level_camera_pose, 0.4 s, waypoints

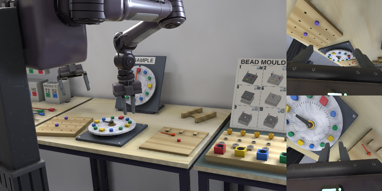R -91 465 1423, 0 100 0, 97 0 25, 23. L -349 427 1680, 26 84 -48, 88 0 48, 110. Base. Camera 571, -2 27 96, 100 7 0
R477616606500600500597500525023 L413607670526584452588500548110 B500500500

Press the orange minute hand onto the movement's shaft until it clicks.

R504618597500600500572500569023 B501500500
